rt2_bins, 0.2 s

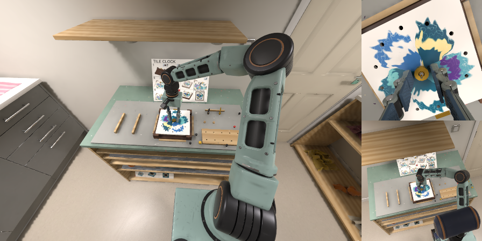R 488 212 937, 0 0 -100, 15 99 0, 34. Base. Camera -2 139 1491, 65 4 -76, 6 -100 0

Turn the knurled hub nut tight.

0 128 128 128 128 128 129 192 128 128 128
